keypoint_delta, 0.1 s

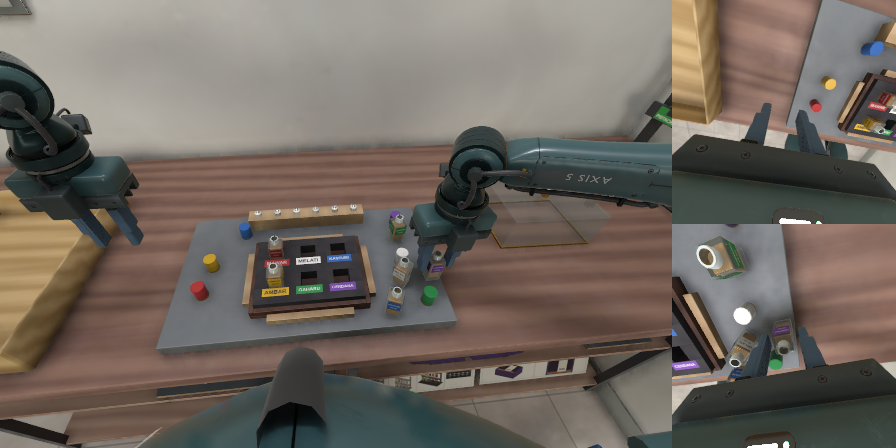R 175 410 316, -1 100 0, 99 1 16, 38. L -318 317 288, -1 100 1, 100 1 9, 36. Base. Camera 478, 0 71 70, 100 0 0

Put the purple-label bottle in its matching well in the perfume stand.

R500500500537500506462500494 L500500500 B500500500
